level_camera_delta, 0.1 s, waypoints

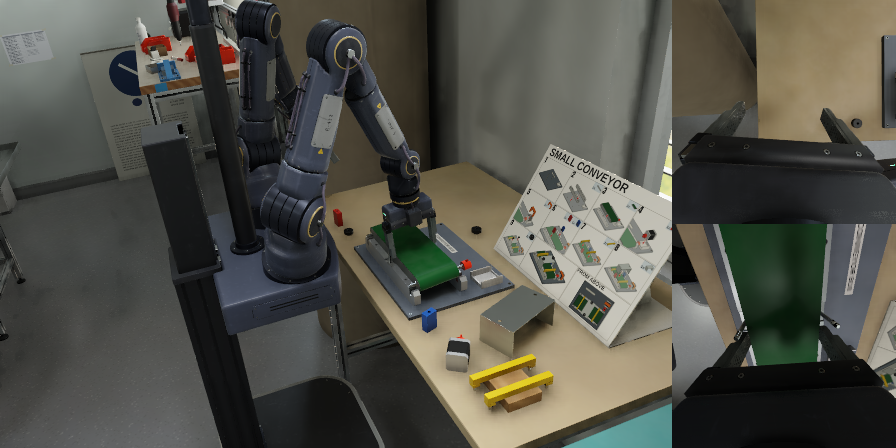R 114 699 1155, 9 100 3, 94 -10 33, 98. L -84 614 1614, 46 88 11, 23 0 -97, 110. Base. Camera 789, -5 47 88, 99 11 0

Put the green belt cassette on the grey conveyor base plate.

R502506500501498501488 L500500500 B500500500
